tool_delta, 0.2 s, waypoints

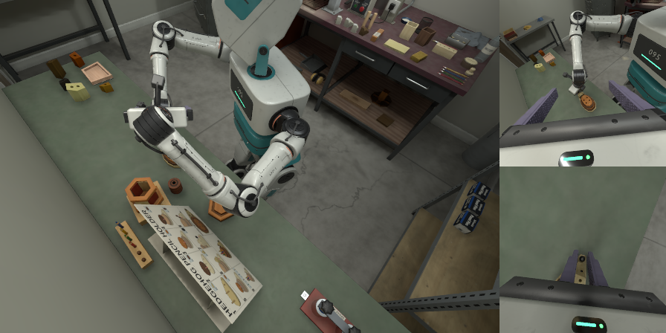R -370 902 718, -30 94 17, 49 0 87, 23. L -223 523 522, -22 60 77, 97 10 21, 128. Base. Camera 1789, 6 84 54, 100 -7 0

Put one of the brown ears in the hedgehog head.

R504500490500500500506 L500500500 B500500500
